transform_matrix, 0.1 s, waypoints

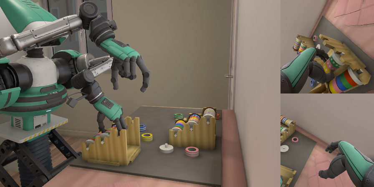R 570 -158 1143, 0 5 -100, 100 3 0, 70, tips 15 3 124, 24 87 125, 6 90 125, -10 40 66, -22 39 60. L 424 -38 943, -19 30 -93, -98 -10 17, 44, tips 16 -17 124, 24 -76 126, 7 -76 126, -10 -42 56, -22 -42 51. Base. Camera 878 -763 1260, -41 89 -20, 91 41 -4
right matrix: -0.027 1.000 -0.003 0.570 0.998 0.027 0.050 -0.158 0.051 -0.002 -0.999 1.143; gripper: 0.070; thumb: 0.015 0.003 0.124; index: 0.024 0.087 0.125; middle: 0.006 0.090 0.125; ring: -0.010 0.040 0.066; little: -0.022 0.039 0.060
left matrix: 0.043 -0.981 -0.191 0.424 -0.947 -0.101 0.304 -0.038 -0.317 0.168 -0.933 0.943; gripper: 0.044; thumb: 0.016 -0.017 0.124; index: 0.024 -0.076 0.126; middle: 0.007 -0.076 0.126; ring: -0.010 -0.042 0.056; little: -0.022 -0.042 0.051
base: 0.000 0.000 0.000

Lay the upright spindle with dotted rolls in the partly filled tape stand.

right matrix: -0.046 0.999 -0.008 0.592 0.995 0.047 0.088 -0.122 0.088 -0.004 -0.996 1.105; gripper: 0.064; thumb: 0.015 0.011 0.124; index: 0.024 0.085 0.125; middle: 0.006 0.087 0.125
left matrix: 0.043 -0.980 -0.192 0.425 -0.947 -0.101 0.304 -0.038 -0.318 0.169 -0.933 0.956; gripper: 0.059; thumb: 0.016 -0.008 0.124; index: 0.024 -0.085 0.126; middle: 0.007 -0.085 0.126; ring: -0.010 -0.042 0.060; little: -0.022 -0.041 0.054
